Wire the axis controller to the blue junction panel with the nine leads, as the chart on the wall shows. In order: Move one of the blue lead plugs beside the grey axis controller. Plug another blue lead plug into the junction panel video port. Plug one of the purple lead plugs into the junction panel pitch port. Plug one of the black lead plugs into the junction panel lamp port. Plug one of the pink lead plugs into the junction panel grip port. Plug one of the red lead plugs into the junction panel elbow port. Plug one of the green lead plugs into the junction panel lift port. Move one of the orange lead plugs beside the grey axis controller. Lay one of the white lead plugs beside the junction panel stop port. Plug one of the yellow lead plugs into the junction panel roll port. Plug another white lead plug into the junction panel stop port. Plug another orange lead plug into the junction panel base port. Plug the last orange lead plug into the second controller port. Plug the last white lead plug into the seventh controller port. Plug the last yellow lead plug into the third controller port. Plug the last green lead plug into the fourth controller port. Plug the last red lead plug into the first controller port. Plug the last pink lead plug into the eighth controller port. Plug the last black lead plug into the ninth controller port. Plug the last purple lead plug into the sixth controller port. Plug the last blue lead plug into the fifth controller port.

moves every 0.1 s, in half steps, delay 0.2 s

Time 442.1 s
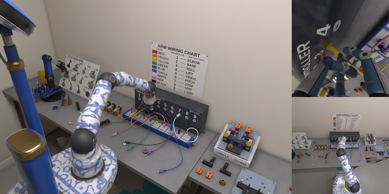C532 R508730594499588548437537431025t500529602i514508646m486508646e453641516

R484454436494480492500
R479464425488460486500
R479478425485442481500
R480490431484432480500
R480496434483428482500
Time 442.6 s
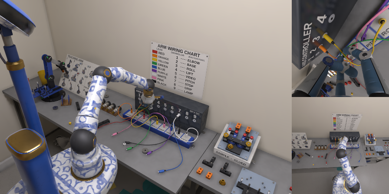C532 R505721581498589545451538421024t500529602i514508646m486508646e448629511

R480500434484428484500
R481504433487426487500
R481506433486426490500e504488488
R483510435488426493500e505490489
R481512436491424494500e508490487
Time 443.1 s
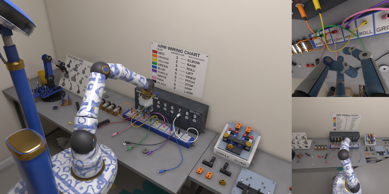C532 R499721562489595529518531407024t500529602i514508646m486508646e448620504

R481514436493424497500
R481518436493424500500
R482522437494424502500
R480522439496424505500
R482524437497426509500
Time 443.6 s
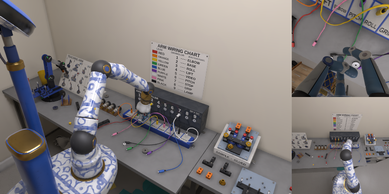C532 R493725542480597509581522446024t500529602i514508646m486508646e451617500

R484528441498426511500
R484532443500426514500
R482536445503428515500
R484548448503436515500e523522513
R487560456503446515500
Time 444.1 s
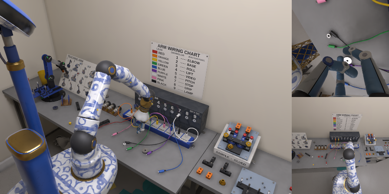C532 R488733525471595491594530513024t500529602i514508646m486508646e458618498

R492564474501468509500
R498556489499488503500
R499532496
hold
hold
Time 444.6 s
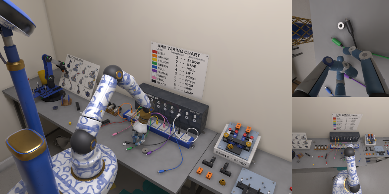C532 R485748517467593482582538543024t500529602i514508646m486508646e464626503

hold
R486516500500502500500
R472532497
R477536498500502500500
R489532498
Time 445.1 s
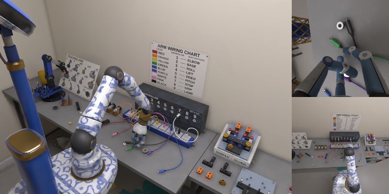C532 R483751517467593482582538542024t500529602i514508646m486508646e463627505

R496518498
Ri502504502m499503502
Ri503508504m498506504
R496510498i504510505m499508504
Rt500500499i503512505m500510504
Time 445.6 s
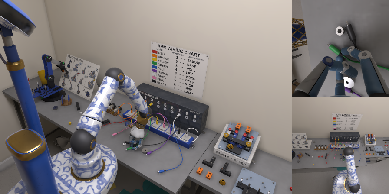C532 R481755517467593483583537542020t500529602i512504644m488505644e464629506

Ri497509504m505506503
Ri480492488m519492488
hold
Ri484494489
Rt500500501i486500492m515499492
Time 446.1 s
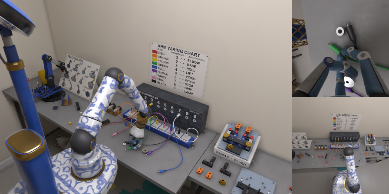C532 R481756517467593483583537542015t500529601i508502644m492502644e464629506

Ri486502493m514501493
Ri486502494
Rm514501494
Ri487501494
Rt500500499m513501494
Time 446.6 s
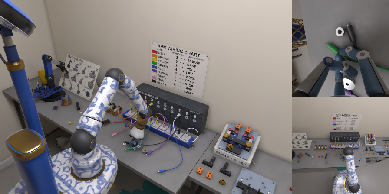C532 R481756517467593483583538542014t500529602i509500642m492500642e464630506

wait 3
R500484500
R500466500
R500460500
R500462500
R500478500500500500500
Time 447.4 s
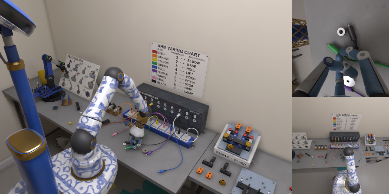C532 R481752517467593483583537542015t500529601i509501643m492501643e462625504

hold
R500498500
hold
hold
hold
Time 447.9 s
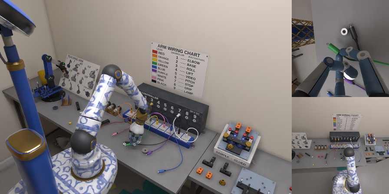C532 R481748517467593483583537542015t500529601i509501643m492501643e461623502

R500470500
R501436502501504502500
R500412507504518502500
R498400516504536502500
R498400526503556505500e475452452
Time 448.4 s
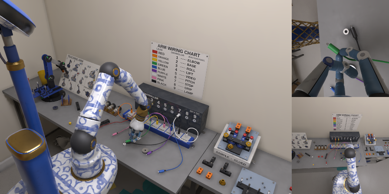C532 R481738517466593485584537540015t500529601i509501643m492501643e460619499

R499408534503570508500
R505414543502574511500
R508418548498574511500
R514426553495570511500
R519438557494566509500
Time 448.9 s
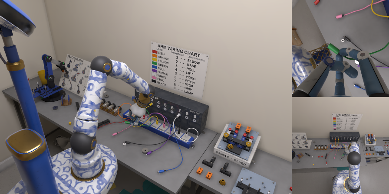C532 R481710528459590512588543481015t500529601i509501643m492501643e453605484

R522450558494560509500
R525458558493556507500
R529468560492556506500
R529474560492554506500
R530482559492552503500
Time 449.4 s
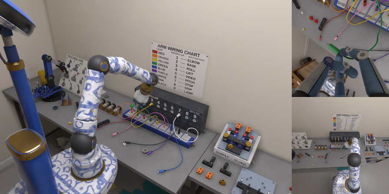C532 R488696545464589528560545433015t500529601i509501643m492501643e451605485

R533490560491552501500
R535502563493556500500
R540516563492560498500e489530544
R541536557492566496500e480536549
R542556551492570491500
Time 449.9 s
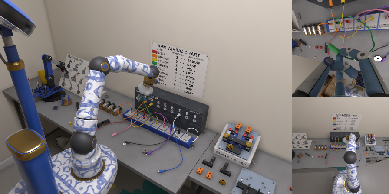C532 R498695562479591535516538409015t500529601i509501643m492501643e450611494

R538572539494572487500
R532580529497572485500
R529582522499566484500
R528580520499554484500
R528570524501534487500
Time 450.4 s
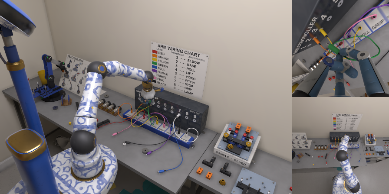C532 R508714573510594533459534416015t500529601i509501643m492501643e442624508

R530554530502518492500
R527542533
R523532530501502497500
R514516517
hold
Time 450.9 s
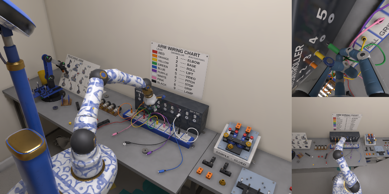C532 R516729581521593530446537424015t500529601i509501643m492501643e443638517

hold
hold
R506504508
R508504516
R508502516
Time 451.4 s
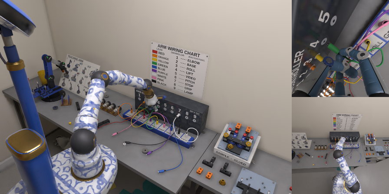C532 R517729582522593531446537424015t500529601i509501643m492501643e444640517

R509496513
R509496510
R509496510
R508496509
hold
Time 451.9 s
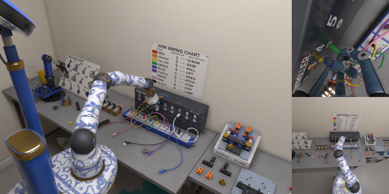C532 R519729585521593530446537424017t500529601i509506644m492505644e446643518

R503500505
hold
hold
R506500508
R509500513
